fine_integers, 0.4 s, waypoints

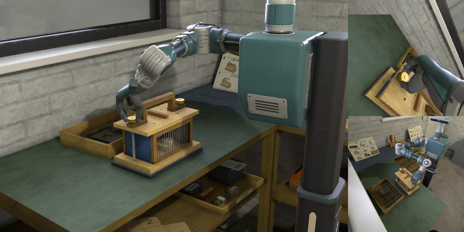R 480 86 1036, 2 -21 -98, 100 9 0, 23, tips 15 28 124, 24 65 125, 7 66 125, -10 42 56, -22 42 51. Base. Camera -317 1100 1486, 50 -80 -33, -85 -53 -1
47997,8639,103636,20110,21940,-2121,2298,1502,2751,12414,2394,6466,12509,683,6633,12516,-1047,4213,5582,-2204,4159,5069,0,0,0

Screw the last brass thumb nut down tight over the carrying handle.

47970,8561,103785,21420,20674,-2311,777,2302,6450,10715,2094,4617,11809,483,4683,11666,-1046,4313,5583,-2145,4118,5080,-1,5,7
